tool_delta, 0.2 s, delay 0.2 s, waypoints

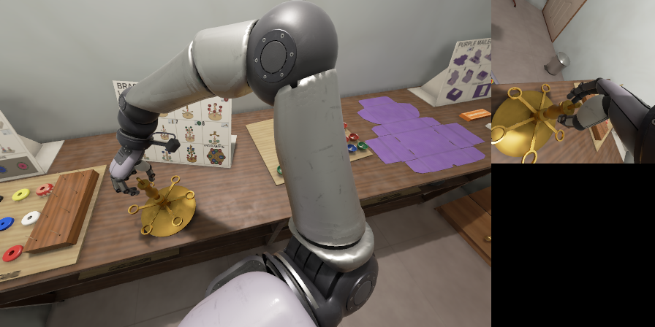R -263 370 203, 0 100 0, -68 0 -73, 32, tips 12 17 105, 20 62 105, 5 62 105, -8 34 52. Base. Head -31 54. Camera 556, 0 81 59, 100 0 0

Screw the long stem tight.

R499498500500500416477t501510499i500495500m500495500r500500503 B500500500
